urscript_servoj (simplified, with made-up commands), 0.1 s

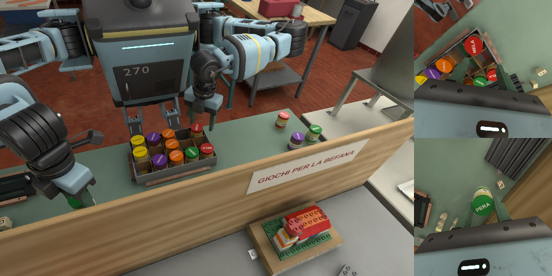R joints 127 36 -99 76 -80 91 -95, 593 -250 165, 1 0 -100, 71 70 1, 44. L joints 126 35 -98 122 98 -83 40, 392 113 121, 0 -1 -100, 71 70 -1, 61. Torso joints 434. Base. Camera 917 -95 631, -64 28 -72, 35 94 6
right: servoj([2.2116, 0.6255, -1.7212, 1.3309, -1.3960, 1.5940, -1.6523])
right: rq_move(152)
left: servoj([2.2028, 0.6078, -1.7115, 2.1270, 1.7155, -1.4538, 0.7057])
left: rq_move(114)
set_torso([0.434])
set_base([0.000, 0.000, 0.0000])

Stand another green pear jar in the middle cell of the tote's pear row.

right: servoj([2.2473, 0.5961, -1.7337, 1.4688, -1.3590, 1.5760, -1.4910])
right: rq_move(174)
left: servoj([2.2274, 0.7585, -1.7442, 2.1233, 1.7170, -1.4680, 0.5502])
set_torso([0.433])
set_base([0.000, 0.000, -0.0001])
